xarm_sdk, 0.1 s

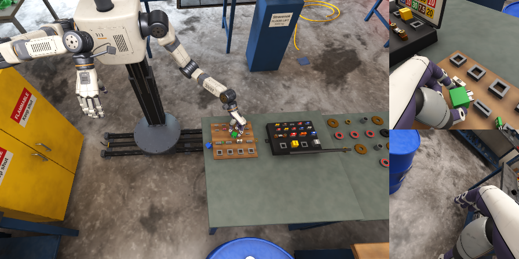R 521 19 1380, 0 0 -100, 100 0 0, 96, tips 15 -12 123, 21 106 124, 4 106 125, -13 107 122, -28 104 102. L 464 592 938, 51 -27 -82, -48 -88 -1, 13, tips 15 -26 124, 15 -64 126, 6 -44 63, -10 -41 57, -22 -41 52. Base. Camera 1044 363 2019, -50 0 -86, 7 100 -4
right.set_servo_cartesian([521.0, 18.8, 1380.5, -180.0, 0.0, 90.0])
right.set_gripper_position(850)
right.move_thumb(15.0, -12.0, 123.1)
right.move_index(21.1, 105.6, 124.2)
right.move_middle(4.0, 106.3, 125.3)
right.move_ring(-12.5, 106.7, 121.6)
right.move_little(-28.1, 104.4, 102.2)
left.set_servo_cartesian([463.7, 591.8, 937.8, -179.6, -35.2, -29.1])
left.set_gripper_position(112)
left.move_thumb(15.3, -26.4, 124.3)
left.move_index(15.3, -64.1, 125.8)
left.move_middle(6.1, -44.2, 63.4)
left.move_ring(-9.6, -41.2, 57.1)
left.move_little(-21.5, -40.8, 51.5)
base.move(0.0, 0.0, 0.0)

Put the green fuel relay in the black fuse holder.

right.set_servo_cartesian([520.9, 18.6, 1380.6, -180.0, 0.0, 89.9])
left.set_servo_cartesian([463.6, 591.8, 939.8, -178.8, -34.9, -30.5])
left.set_gripper_position(0)
left.move_thumb(16.1, -41.3, 120.6)
left.move_index(17.3, -50.0, 121.6)
left.move_middle(6.1, -45.2, 62.7)
left.move_ring(-10.6, -42.2, 56.2)
left.move_little(-21.5, -41.8, 50.7)
base.move(0.0, 0.1, 0.0)
